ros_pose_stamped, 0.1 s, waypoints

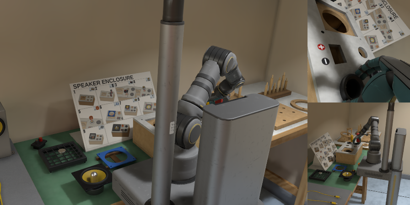R 323 -370 137, 2 -1 -100, 87 50 1, 54, tips 13 7 104, 19 73 105, 5 74 105. Base. Camera -610 590 729, 75 -54 -38, -57 -82 5
pose: {position: {x: 0.3228, y: -0.3704, z: 0.1370}, orientation: {x: 0.501, y: 0.865, z: 0.001, w: 0.011}}
gripper: {position: 0.0540}
thumb: {thumb_x: 0.0129, thumb_y: 0.0069, thumb_z: 0.1043}
index: {index_x: 0.0194, index_y: 0.0734, index_z: 0.1053}
middle: {middle_x: 0.0046, middle_y: 0.0737, middle_z: 0.1052}
base: {forward: 0.0000, left: 0.0000, turn_left: 0.000}

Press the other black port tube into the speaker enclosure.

pose: {position: {x: 0.3229, y: -0.3712, z: 0.1370}, orientation: {x: 0.501, y: 0.865, z: 0.002, w: 0.011}}
gripper: {position: 0.0605}
thumb: {thumb_x: 0.0129, thumb_y: 0.0014, thumb_z: 0.1043}
index: {index_x: 0.0194, index_y: 0.0744, index_z: 0.1053}
middle: {middle_x: 0.0056, middle_y: 0.0752, middle_z: 0.1051}
base: {forward: 0.0007, left: 0.0004, turn_left: 0.000}
